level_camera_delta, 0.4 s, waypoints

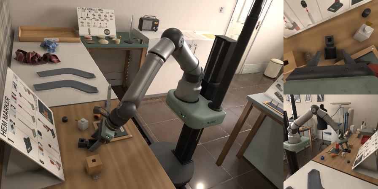R -109 647 627, -54 84 -5, -9 0 100, 70. Camera 1471, 8 51 85, 99 -16 0

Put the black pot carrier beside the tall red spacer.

R496504500500500500500
